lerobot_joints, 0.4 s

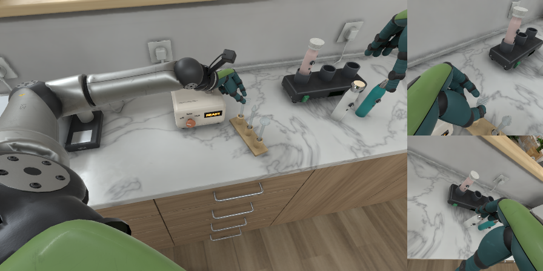R joints 84 16 -56 85 60 -91 31, 615 0 1195, 0 0 -100, 89 46 0, 96, tips 15 -12 123, 21 106 124, 4 106 125, -13 107 122, -28 104 102. L joints 39 65 -47 111 44 -44 89, 589 267 991, 29 -60 -75, -90 -44 0, 7, tips 16 -31 125, 16 -62 125, 6 -44 67, -10 -41 59, -22 -39 54. Camera 109 46 1445, 49 38 -78, 62 -79 0
{"right_j1.pos": 84.4, "right_j2.pos": 16.4, "right_j3.pos": -55.7, "right_j4.pos": 85.1, "right_j5.pos": 59.5, "right_j6.pos": -90.7, "right_j7.pos": 30.5, "right_grip.pos": 100, "right_thumb_x.pos": 14.9, "right_thumb_y.pos": -12.0, "right_thumb_z.pos": 123.1, "right_index_x.pos": 21.1, "right_index_y.pos": 105.6, "right_index_z.pos": 124.2, "right_middle_x.pos": 3.9, "right_middle_y.pos": 106.3, "right_middle_z.pos": 125.3, "right_ring_x.pos": -12.6, "right_ring_y.pos": 106.7, "right_ring_z.pos": 121.6, "right_little_x.pos": -28.2, "right_little_y.pos": 104.3, "right_little_z.pos": 102.2, "left_j1.pos": 38.8, "left_j2.pos": 64.8, "left_j3.pos": -47.0, "left_j4.pos": 111.0, "left_j5.pos": 44.0, "left_j6.pos": -44.2, "left_j7.pos": 89.0, "left_grip.pos": 8, "left_thumb_x.pos": 15.6, "left_thumb_y.pos": -30.7, "left_thumb_z.pos": 124.5, "left_index_x.pos": 15.6, "left_index_y.pos": -62.4, "left_index_z.pos": 125.2, "left_middle_x.pos": 6.5, "left_middle_y.pos": -43.7, "left_middle_z.pos": 66.6, "left_ring_x.pos": -10.2, "left_ring_y.pos": -41.2, "left_ring_z.pos": 59.3, "left_little_x.pos": -21.6, "left_little_y.pos": -39.3, "left_little_z.pos": 54.1}

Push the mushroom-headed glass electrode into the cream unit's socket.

{"right_j1.pos": 84.4, "right_j2.pos": 16.4, "right_j3.pos": -55.7, "right_j4.pos": 85.1, "right_j5.pos": 59.5, "right_j6.pos": -90.7, "right_j7.pos": 30.5, "right_grip.pos": 100, "right_thumb_x.pos": 14.9, "right_thumb_y.pos": -12.0, "right_thumb_z.pos": 123.1, "right_index_x.pos": 21.1, "right_index_y.pos": 105.6, "right_index_z.pos": 124.2, "right_middle_x.pos": 3.9, "right_middle_y.pos": 106.3, "right_middle_z.pos": 125.3, "right_ring_x.pos": -12.6, "right_ring_y.pos": 106.7, "right_ring_z.pos": 121.6, "right_little_x.pos": -28.2, "right_little_y.pos": 104.3, "right_little_z.pos": 102.2, "left_j1.pos": 39.4, "left_j2.pos": 65.3, "left_j3.pos": -46.7, "left_j4.pos": 111.4, "left_j5.pos": 45.0, "left_j6.pos": -44.7, "left_j7.pos": 88.6, "left_grip.pos": 11, "left_thumb_x.pos": 14.8, "left_thumb_y.pos": -28.7, "left_thumb_z.pos": 124.5, "left_index_x.pos": 15.1, "left_index_y.pos": -64.9, "left_index_z.pos": 125.2, "left_middle_x.pos": 6.5, "left_middle_y.pos": -43.8, "left_middle_z.pos": 72.8, "left_ring_x.pos": -10.2, "left_ring_y.pos": -41.2, "left_ring_z.pos": 64.5, "left_little_x.pos": -21.2, "left_little_y.pos": -39.0, "left_little_z.pos": 57.2}
